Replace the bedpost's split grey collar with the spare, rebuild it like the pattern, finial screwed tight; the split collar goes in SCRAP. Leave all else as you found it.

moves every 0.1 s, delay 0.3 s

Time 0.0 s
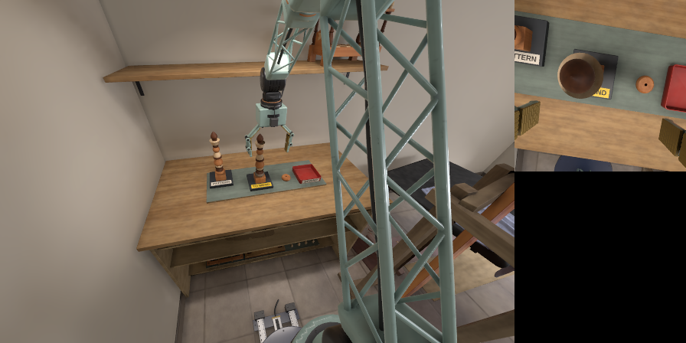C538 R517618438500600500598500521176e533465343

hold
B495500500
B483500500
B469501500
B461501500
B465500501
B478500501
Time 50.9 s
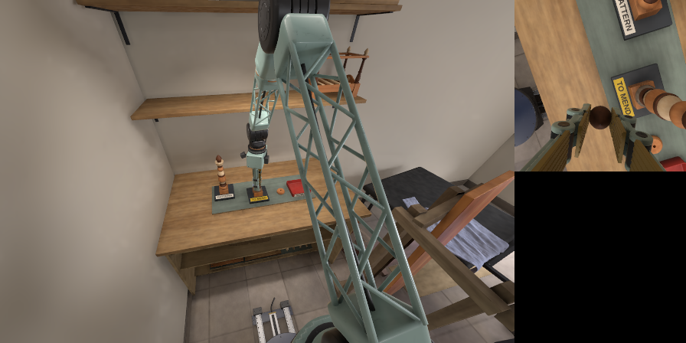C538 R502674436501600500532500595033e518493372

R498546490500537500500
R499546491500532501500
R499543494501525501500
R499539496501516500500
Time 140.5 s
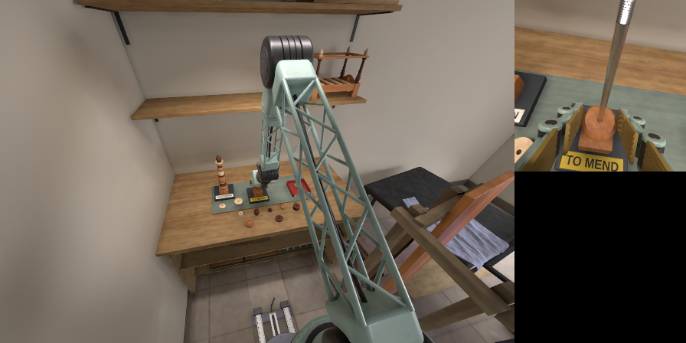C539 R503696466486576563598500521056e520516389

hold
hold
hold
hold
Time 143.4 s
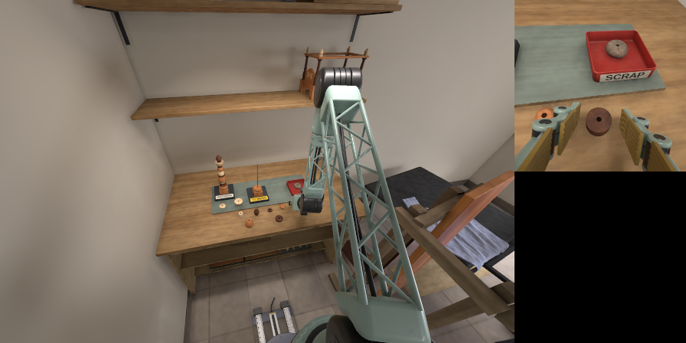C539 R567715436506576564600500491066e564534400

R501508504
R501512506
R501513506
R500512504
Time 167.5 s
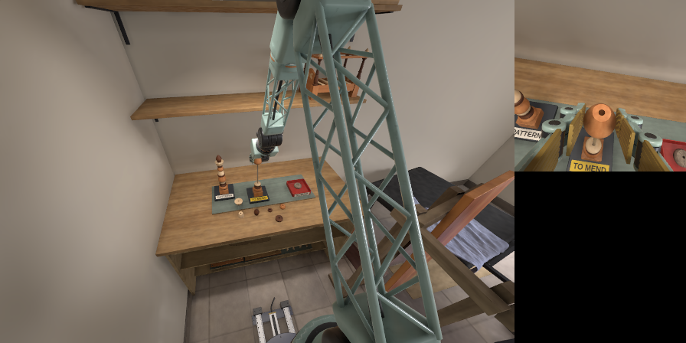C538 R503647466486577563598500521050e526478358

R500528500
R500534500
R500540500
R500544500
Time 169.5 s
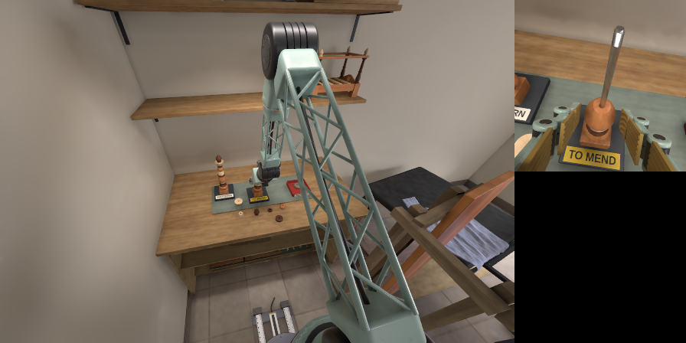C538 R504687461486576563598500521066e521508384

R531511455499503500500
R534514458499504500500
R536517459499505500500
R537518460499505500500
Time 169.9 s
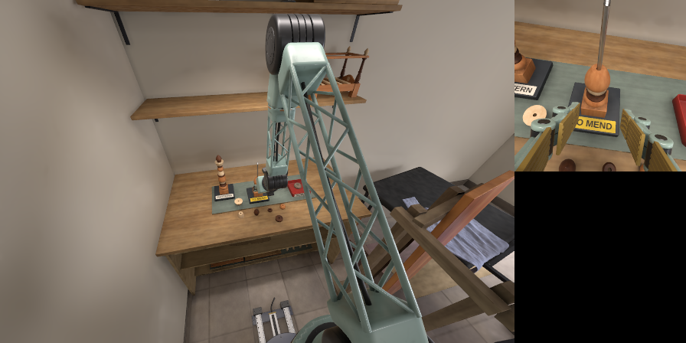C539 R512687443487576563598500519069e523504382

R536521461500505499500
R534524464500505499500
R526527471499504499500
R519529480499503500500
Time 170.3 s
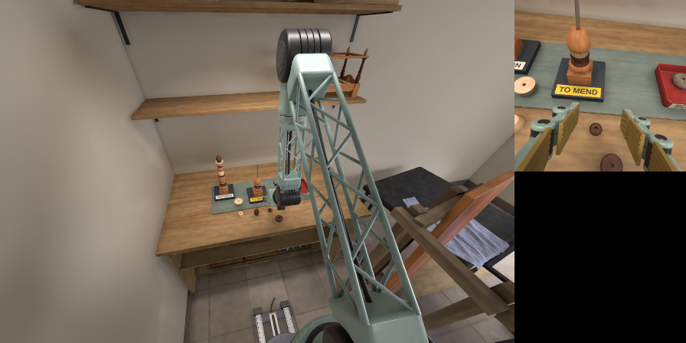C538 R527693426491576564599501513069e531510388

R509533490
R503534496
R500528499500501499500
R500521500
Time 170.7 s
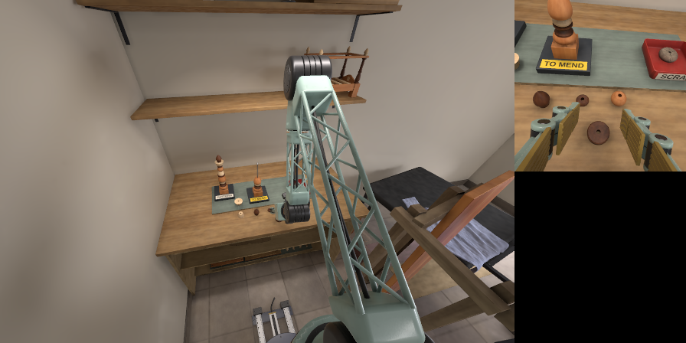C538 R536704415494576564600501509069e538525397

R500511500
R501504500
hold
hold
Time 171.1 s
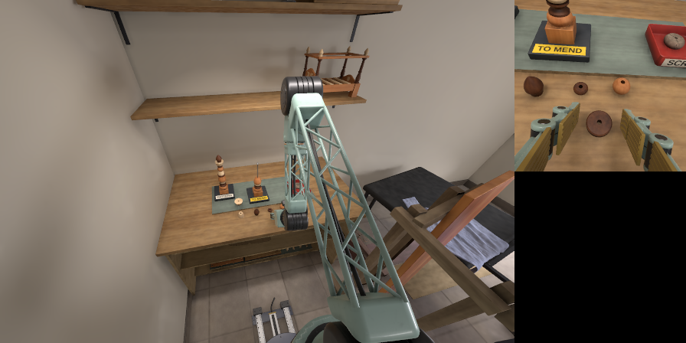C538 R536715415495576564600500508069e538540403

R500504502499500500493
R499507504
R499511506500500500500
R500512506
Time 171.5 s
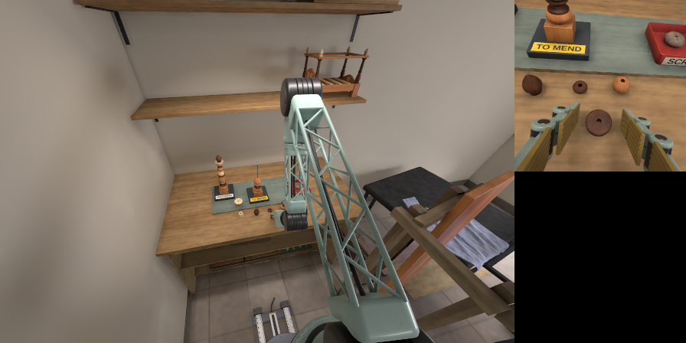C538 R537715415495576564600500508069e537541404

R500511504
R500509501
R500505500
hold
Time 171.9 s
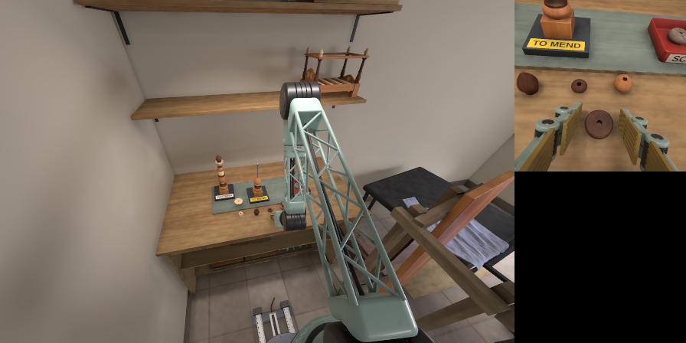C538 R536720417495577564600500508062e537544405

hold
R500500500500500500477
hold
hold
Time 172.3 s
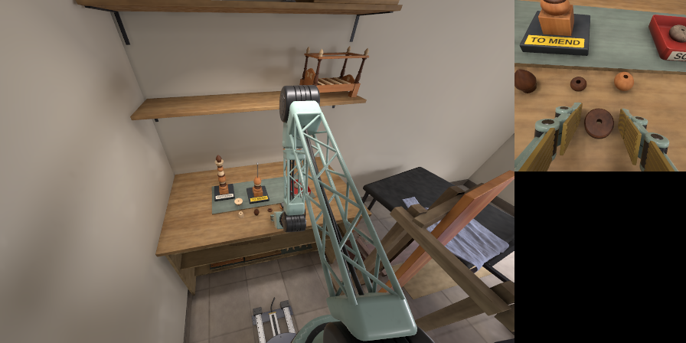C538 R536722417495577564600500508062e537547406

hold
hold
hold
hold
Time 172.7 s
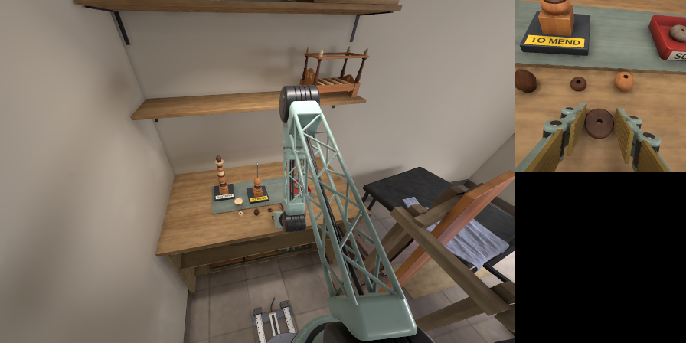C538 R536722417495577564600500508047e537547406

hold
R500493500
R499484500
R498471502
R496461506
R493454510499499500500
R489451515499498500500
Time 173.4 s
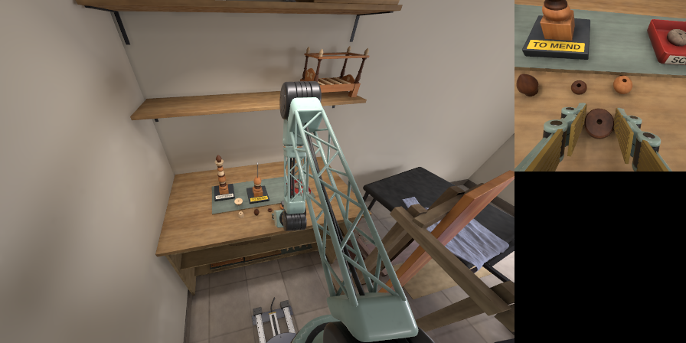C538 R536717417495576564600500508047e537544405

R486450519500498500500
R484451521500498500500
R484452523500497500500
R483453524500497500500
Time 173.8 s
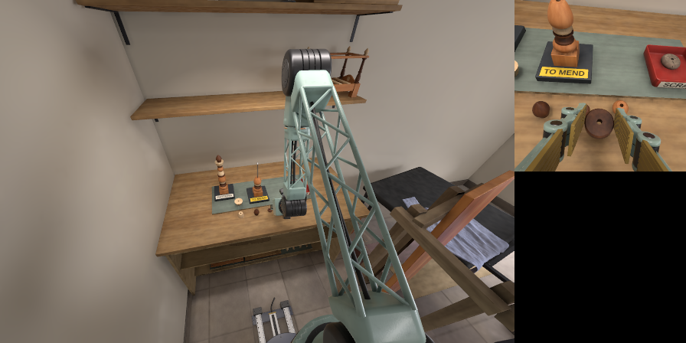C538 R533698422494577564600500509047e536521395

R483453524501497501500
R482453524
R483454524501498500500
R483454524500497500500
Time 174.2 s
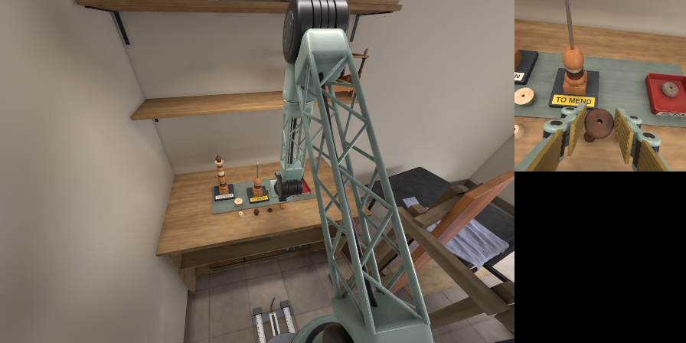C538 R526678431492577563599500513047e533498379

R482454524
R482454525501498501500
R480457528501498501500
R480463531501497500500
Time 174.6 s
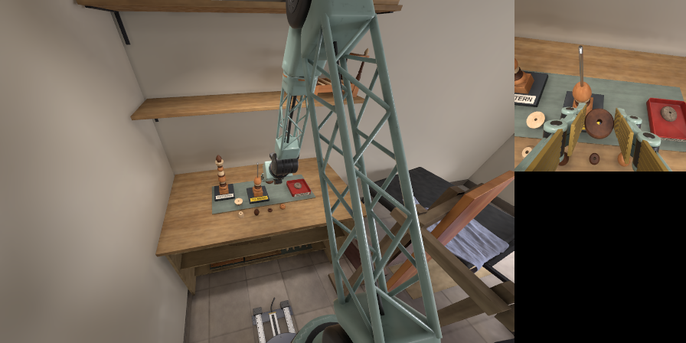C538 R519659441490577563599500516047e532481363

R479475532
R480486531502498501500
R482497529502498501500
R485504525
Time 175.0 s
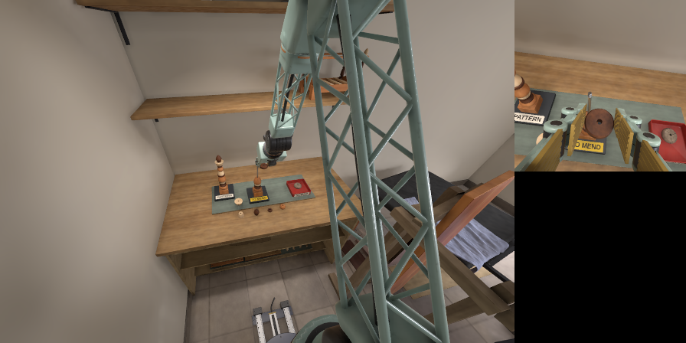C538 R511642453488577562598500519047e531471351

R490509517
R495511509
hold
hold
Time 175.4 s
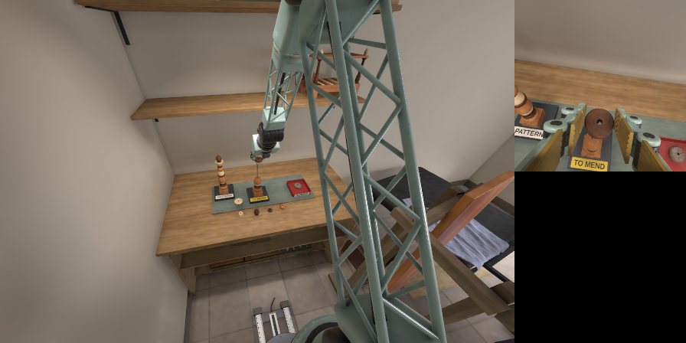C538 R504641465487577562598500521047e528473353

R500501499
hold
hold
hold
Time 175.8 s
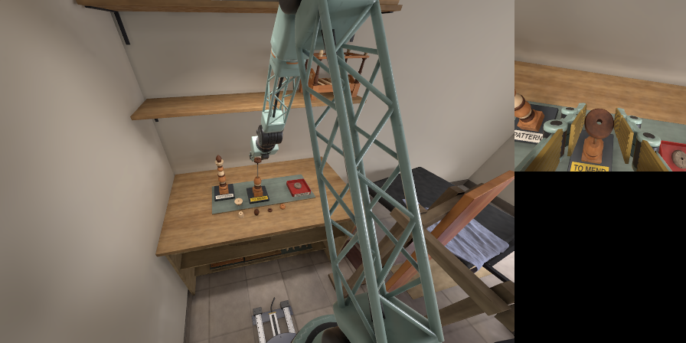C538 R503643466486576563598500521047e527476356

R500504499
R500509500
R500513500
R500516500
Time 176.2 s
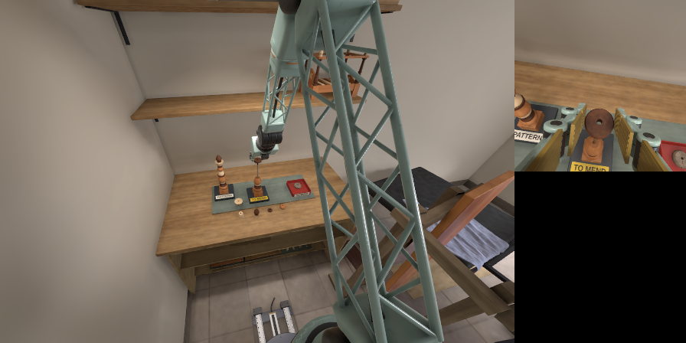C538 R503644466486576563598500521047e527476356

R500523500
R500533500
R500541501
R500544500500500500500
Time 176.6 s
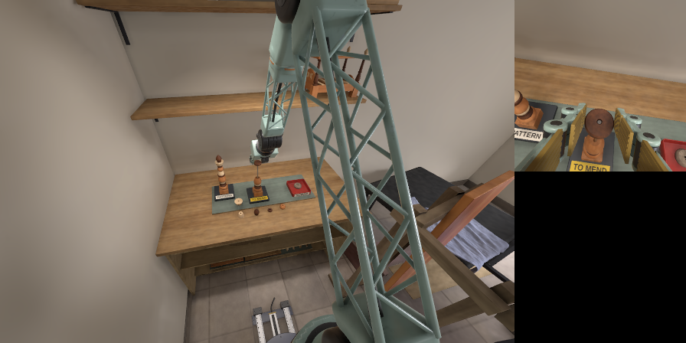C538 R503650466486576563598500521047e526479360

R500541499
R500535499
R500524499
R500516500500500500515
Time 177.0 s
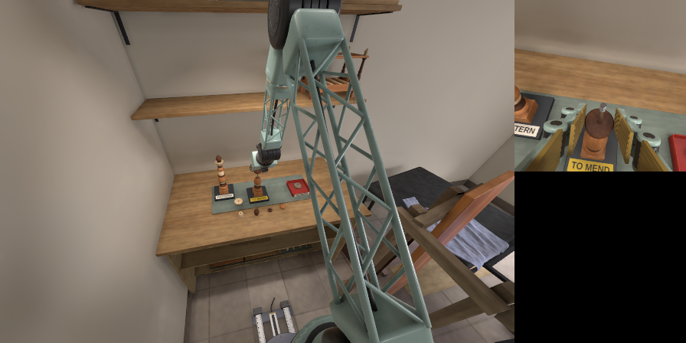C538 R503667466486577563598500521047e524490370

R500508499
hold
hold
hold
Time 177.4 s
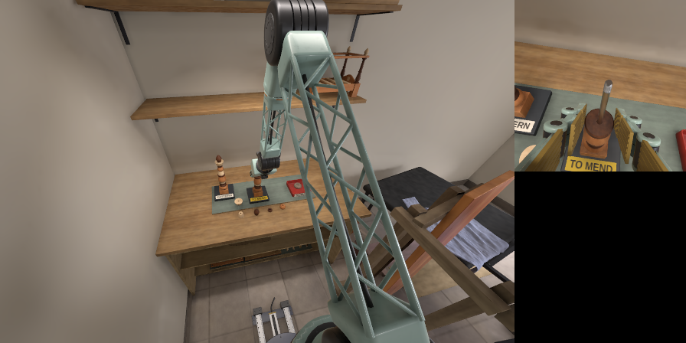C538 R503676466486576563598500521047e522499377

hold
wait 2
R502498493
R503496485
R505494473
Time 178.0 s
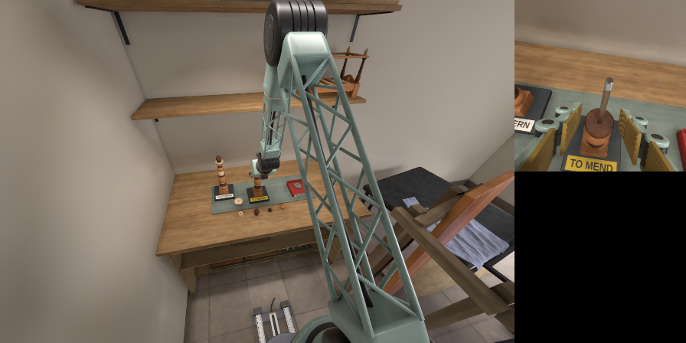C538 R503676466486576563598500521062e522499378

R504496464
R499501461500498500500
R490507462499497499500
R479518464499496499500
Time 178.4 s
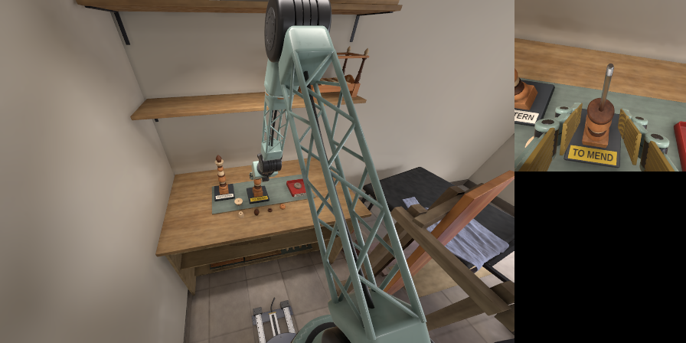C538 R504675458486576563598500521062e522497376

R470525465499495500500
R466529465499494500500
R465530467499493500500
R464532468500493500500
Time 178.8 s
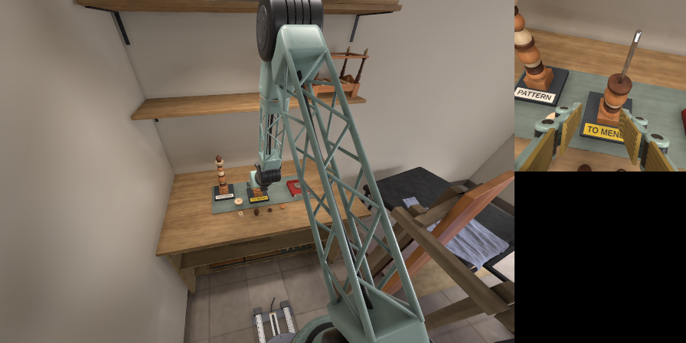C538 R499679442484576562597500525062e518496374

R467535471500493501500
R473536475499494501500
R480536482499495501500
R489536490
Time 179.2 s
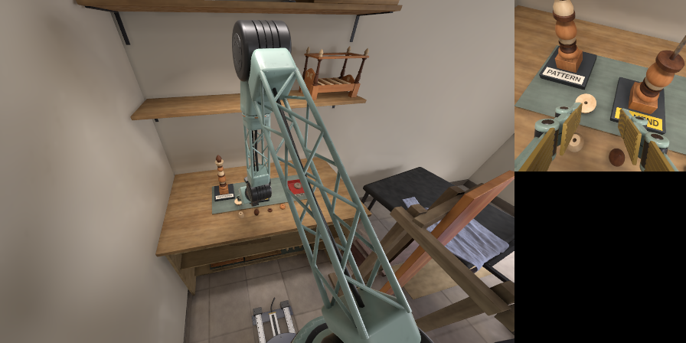C538 R484692428479576561594499534062e503507378

R496535497
R500528500
R501521500
R500511499
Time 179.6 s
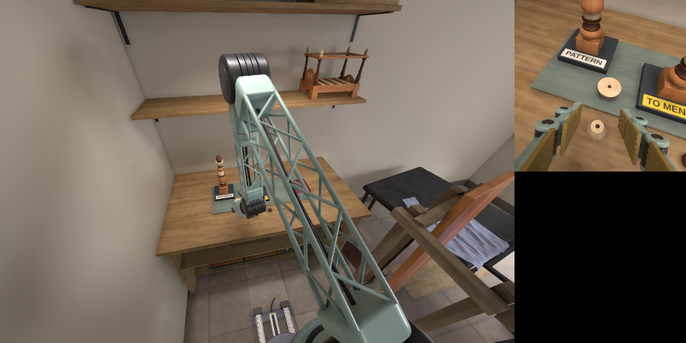C538 R477707422476577560592499538062e492523384

hold
hold
R501500500
hold
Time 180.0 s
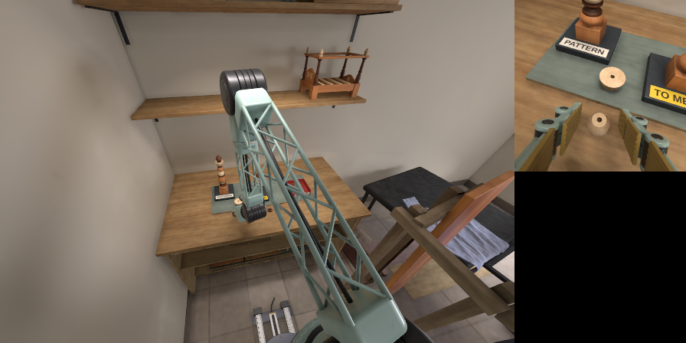C539 R477714422475576559592500539062e491533389

hold
R499504502500500500494
R498509504
R498513506
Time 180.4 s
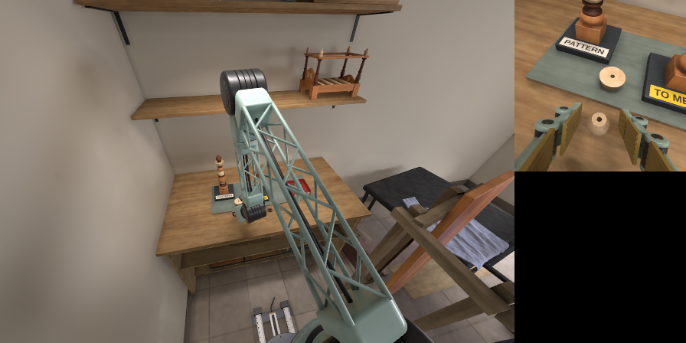C538 R477714422475577559592500539062e491533389

R498514505
R499513503
R499511501
R500506500
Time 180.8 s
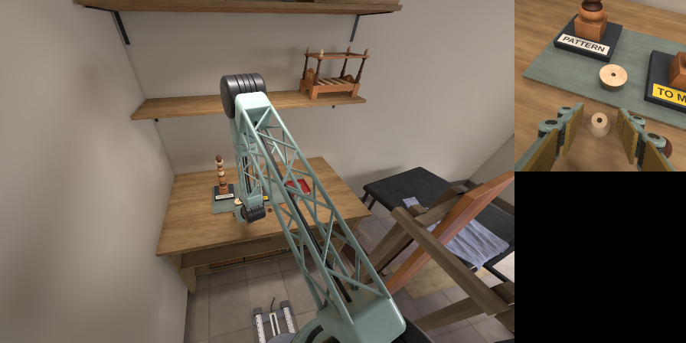C538 R477718424475577559592500539056e491536390

hold
hold
R500499500500500500478
hold
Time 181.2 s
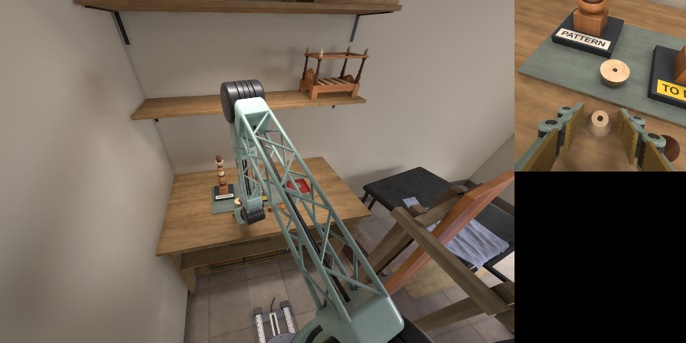C538 R476722424475577559592500539056e490540392

R500500500
hold
hold
hold
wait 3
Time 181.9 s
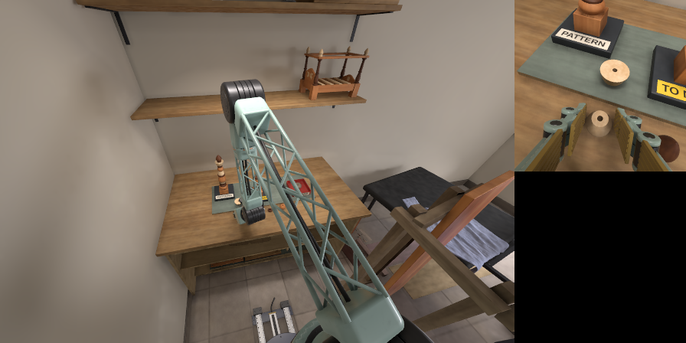C538 R476722424475577559592500539041e490540392

R500500500500500500490
hold
hold
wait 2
R500493500
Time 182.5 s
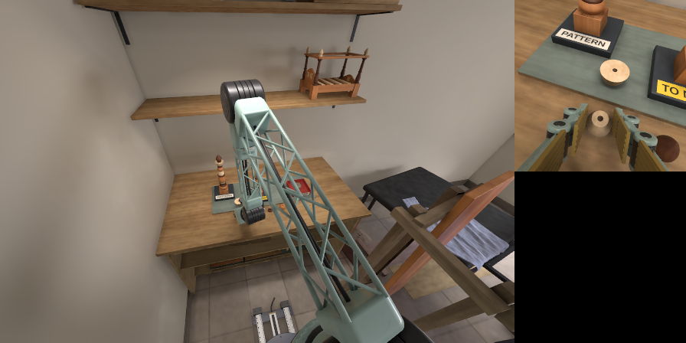C538 R476722424475577559592500539041e490540392

R500485500
R501472502
R503464504
R506455508499501500500
R508451511500502500500
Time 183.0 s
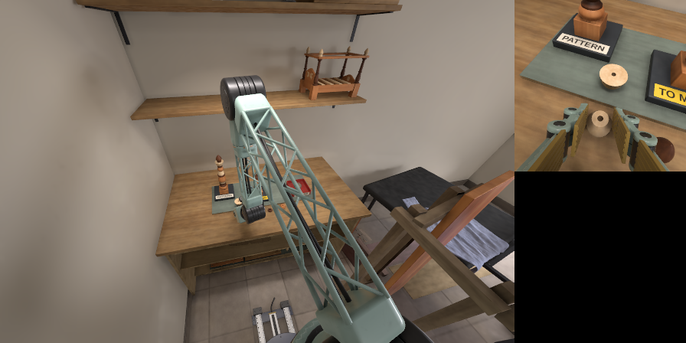C538 R476717424475576559592500539041e490537391

R510450515500503500500
R512450517500503500500
R513451518500503500500
R513451518500503500500
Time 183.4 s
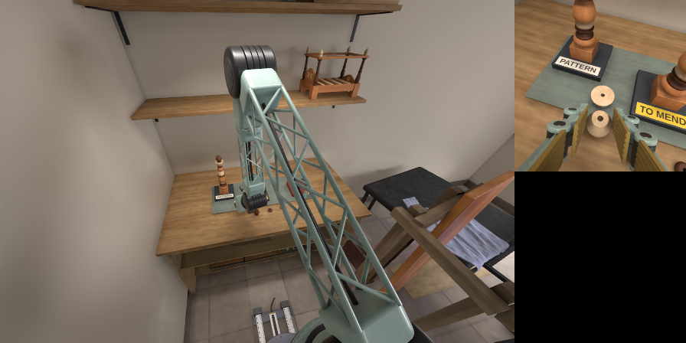C538 R479699428476577560593500537041e496519384

R513452519500503499500
R514452519500503499500
R514452519500503500500
R514452520501503500500
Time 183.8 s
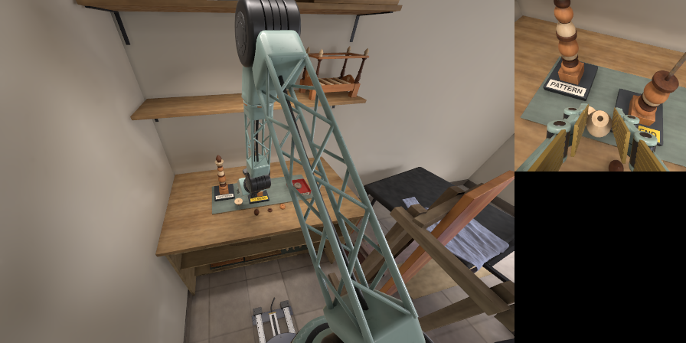C538 R484678435478577560594501533041e506498373

R514453520501503500500
R514454521501503500500
R516458525500503500500
R517465528500503500500
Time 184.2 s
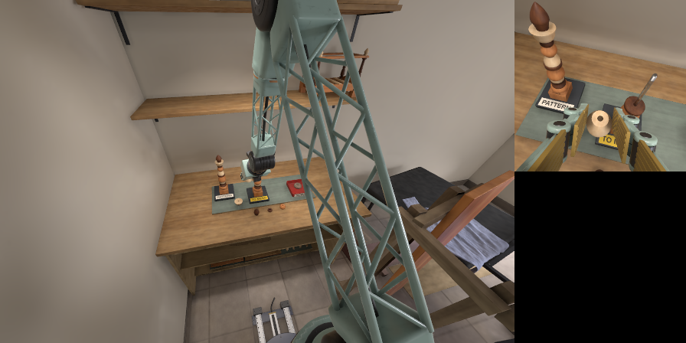C538 R490658443481577561595500530041e515482360

R516477530501504500500
R515488530502504499500
R513499529502503499500
R512505525501503500500
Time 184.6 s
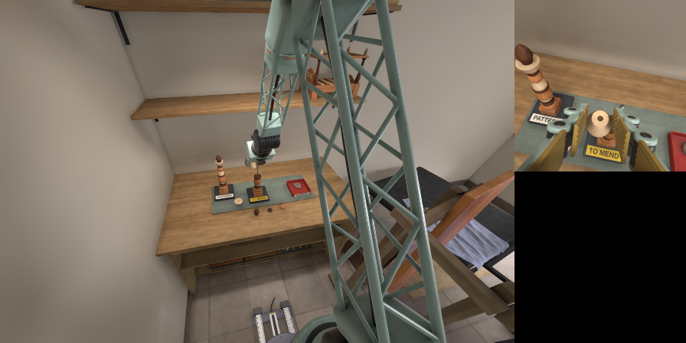C538 R497642454483577561597501526041e524472350

R508509517
R504510508
R501506502
hold
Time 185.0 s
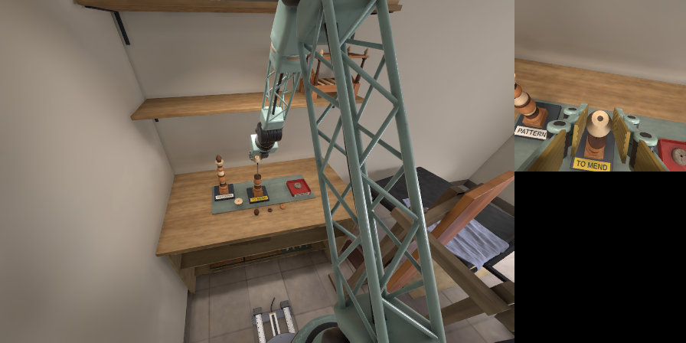C538 R502642465486577562598500522041e527474353

hold
hold
R500505500
R500509500
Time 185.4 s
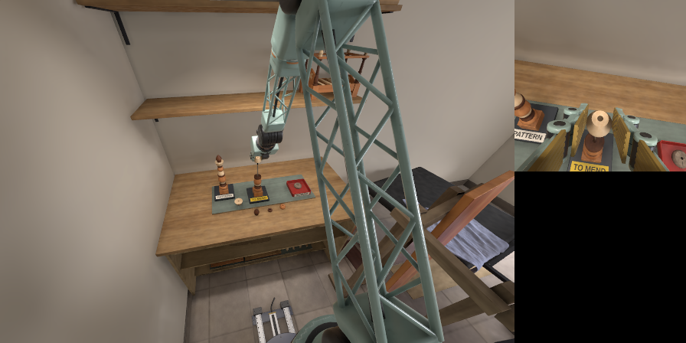C538 R503644466486577563598500521041e527476356

R499513500
R499515499
R500519500
R500526500
R500535500
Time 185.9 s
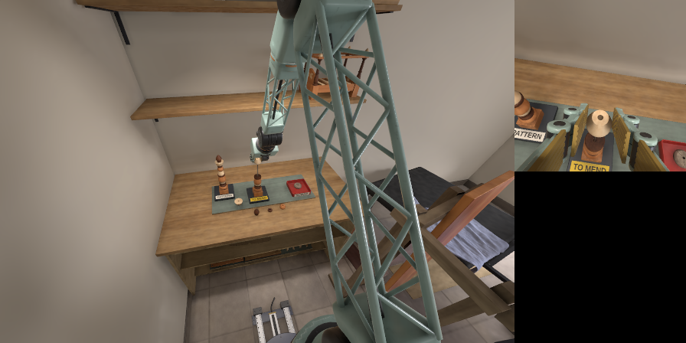C539 R503647466486577562598500521041e526478358

R500539500
R500538500
R500534500
R500525500
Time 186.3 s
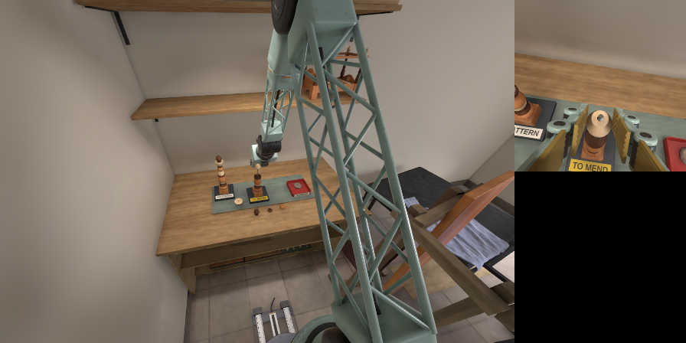C539 R503657466486577562598500521041e525485365

R500515499500500500515
R500507499
R500502500
hold
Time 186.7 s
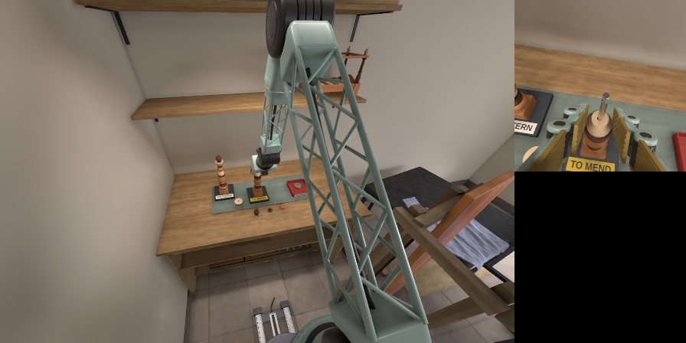C539 R503671466486577563598500521041e523495375

hold
hold
R501498493
R504496484
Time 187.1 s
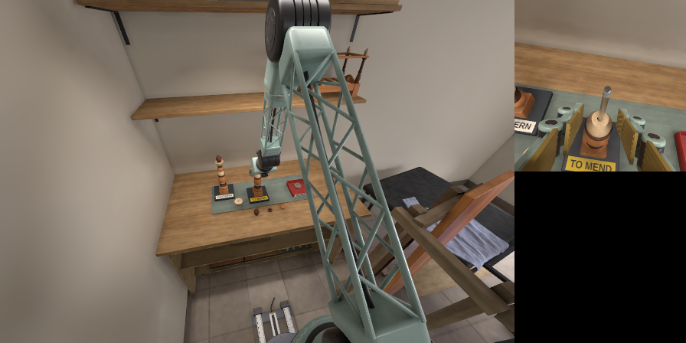C538 R503673466486577563598500521056e523497376

R507494473
R511496465500501500500
R518502465500502500500
R525509469500503500503
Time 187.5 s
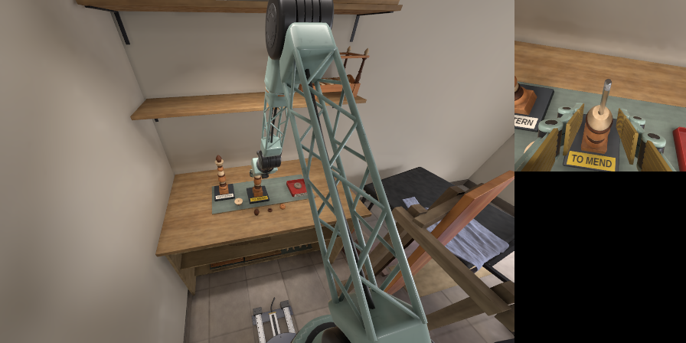C538 R504672461486577563598500521056e523495375

R535519476499504500500
R542527481499505500500
R545531484499506500500
R545533485499507499500
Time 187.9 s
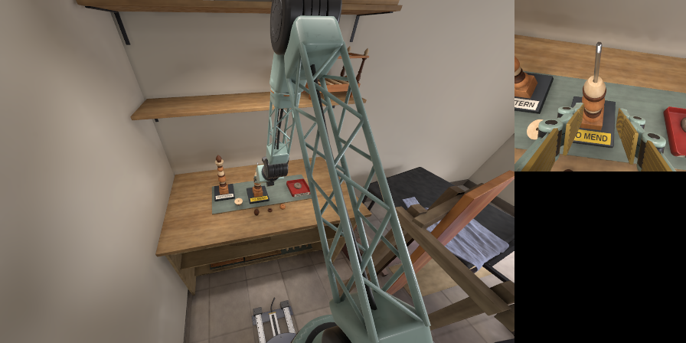C538 R512673448488576564598500518056e525493373

R544534486500507499500
R542535487500507499500
R536537489500506499500
R526538491500504499500
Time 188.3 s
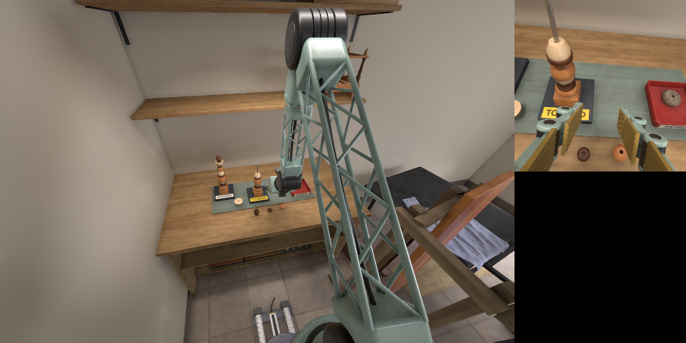C538 R530686441493576564599500510059e535502382

R514538495499503499500
R506536499
R500529500
R499522499
